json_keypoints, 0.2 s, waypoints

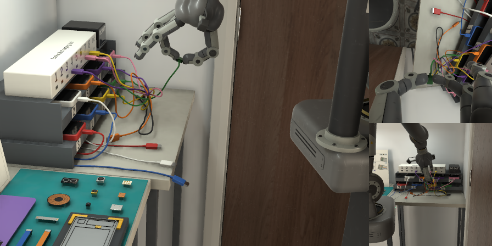R 368 382 1013, 21 27 -94, 10 95 30, 8, tips 0 -17 159, 30 96 176, 0 14 160, -30 98 175. Base. Camera -944 607 1415, 90 -17 -39, -17 -99 4
{"arm": {"points": [342.8, 348.9, 1125.7, 367.0, 368.5, 1009.0, 369.9, 395.0, 1017.5], "thumb": [0.0, -17.2, 158.8], "index": [30.3, 95.9, 175.6], "middle": [0.0, 14.0, 160.3], "ring": [-30.3, 97.8, 175.0]}, "base": [0.0, 0.0, 0.000]}

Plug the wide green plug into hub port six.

{"arm": {"points": [340.2, 385.6, 1132.2, 359.6, 413.2, 1016.6, 356.3, 432.1, 1022.3], "thumb": [0.0, -2.8, 149.6], "index": [30.3, 95.0, 176.3], "middle": [0.0, -8.5, 145.8], "ring": [-30.3, 95.8, 175.7]}}
